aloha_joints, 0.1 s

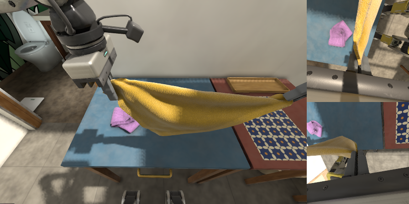R joints 105 95 -84 118 -64 94 27, 317 -351 408, 9 37 -92, 2 -93 -37, 4. L joints 109 41 -87 124 -69 90 -7, 323 103 409, 0 -9 -100, -100 1 0, 3. Torso joints 437. Base. Head 0 50. Camera 117 0 623, 64 0 -77, 0 -100 0
[1.906, 0.723, -1.525, 2.160, -1.198, 1.562, -0.125, 0.03, 1.827, 1.665, -1.474, 2.056, -1.111, 1.643, 0.476, 0.03, 0.437, 0.000, 0.000, 0.000, 0.001, 0.872]

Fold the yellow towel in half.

[1.906, 0.723, -1.524, 2.159, -1.197, 1.562, -0.126, 0.00, 1.826, 1.663, -1.474, 2.055, -1.110, 1.647, 0.477, 0.00, 0.437, 0.000, 0.000, 0.000, 0.000, 0.871]
